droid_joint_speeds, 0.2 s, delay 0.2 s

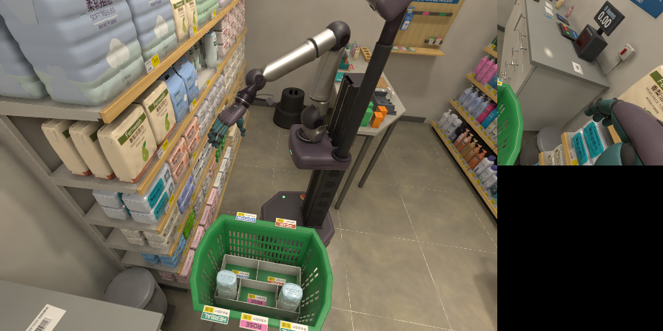R joints -12 -2 14 110 30 30 -40, 439 264 1156, 12 13 -98, 68 71 17, 96, tips 15 -23 117, 21 116 118, 4 118 119, -13 118 115, -28 112 96. Torso joints 683. Base. Camera 381 964 1702, -1 -72 -69, -100 0 2

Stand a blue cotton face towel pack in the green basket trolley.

[0.19, -0.16, -0.49, 0.18, 0.64, 0.09, -0.76, 0.00, 0.004, -0.005, -0.002, 0.000, 0.005, -0.007, 0.000, 0.005, -0.005, 0.002, 0.005, -0.005, 0.000, 0.000, 0.000, 0.000, 0.000, 0.000, 0.00]
